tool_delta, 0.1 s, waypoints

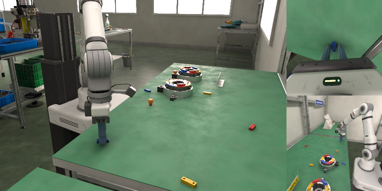R -119 372 639, 0 100 0, 14 0 -99, 25. Base. Camera 389, 0 35 94, 100 -1 0

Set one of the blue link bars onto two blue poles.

R499500502 B501500500
